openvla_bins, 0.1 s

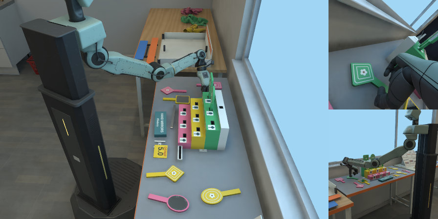R 288 -103 1662, 1 80 60, 29 57 -77, 21, tips 22 28 129, 23 84 131, 8 52 89, -13 49 79. Base. Camera 994, -1 -78 -63

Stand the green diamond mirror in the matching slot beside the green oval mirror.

128 128 128 128 128 128 46 128 128 128 128 128 128 128 128 128 128 128 128 128 128 128
